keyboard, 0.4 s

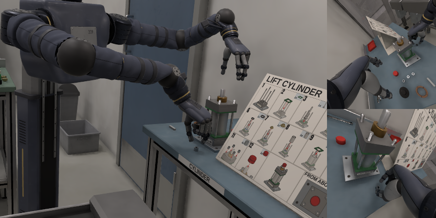R 143 388 1110, 3 99 10, 96 0 -30, 12, tips 15 28 124, 15 65 126, 6 44 75, -10 40 66, -22 39 60. L 271 211 1354, 0 100 -1, -46 0 89, 90, tips 15 6 124, 24 -99 125, 7 -99 125, -10 -40 66, -22 -39 59. Base. Camera 427, 2 26 97, 100 -9 0

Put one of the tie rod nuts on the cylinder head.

R> f2 x1 L> d1 w3
